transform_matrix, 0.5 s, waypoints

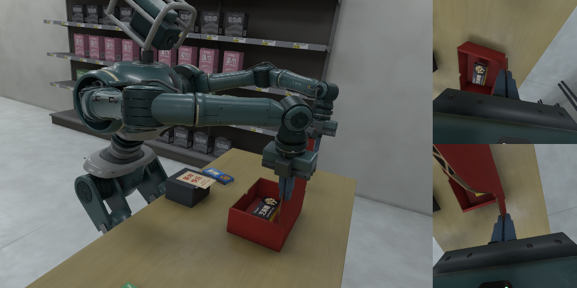R 589 -166 197, 3 20 -98, 100 -9 1, 2. L 591 157 195, 3 -19 -98, 100 10 1, 2. Base. Camera 710 -808 534, -41 84 -34, 88 47 9
right matrix: 0.090 0.996 0.025 0.589 0.976 -0.093 0.197 -0.166 0.199 0.007 -0.980 0.197; gripper: 0.002
left matrix: -0.096 0.995 0.026 0.591 0.977 0.099 -0.191 0.157 -0.193 0.007 -0.981 0.195; gripper: 0.002
base: 0.000 0.000 0.000

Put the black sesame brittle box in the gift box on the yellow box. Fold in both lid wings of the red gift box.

right matrix: 0.596 0.788 0.159 0.561 0.773 -0.615 0.153 -0.153 0.219 0.031 -0.975 0.195; gripper: 0.000
left matrix: -0.596 0.788 0.158 0.562 0.772 0.616 -0.158 0.144 -0.222 0.027 -0.975 0.195; gripper: 0.000
